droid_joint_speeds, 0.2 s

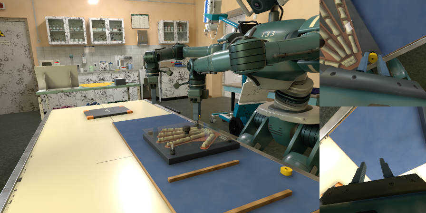R joints 99 64 -103 107 92 -84 63, 436 -315 849, 0 0 -100, 35 94 0, 40. L joints 85 0 -95 99 -96 86 55, 329 -87 804, 0 0 -100, -70 -72 0, 24. Torso joints 291. Base. Camera 783 657 1034, -35 -91 -21, -93 37 -4

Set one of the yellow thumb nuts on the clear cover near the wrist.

[0.00, 0.00, 0.00, 0.00, 0.00, 0.00, 0.00, 0.64, -0.02, 0.00, -0.03, -0.01, -0.03, -0.02, 0.00, 0.83, 0.000, 0.000, 0.000, 0.00]
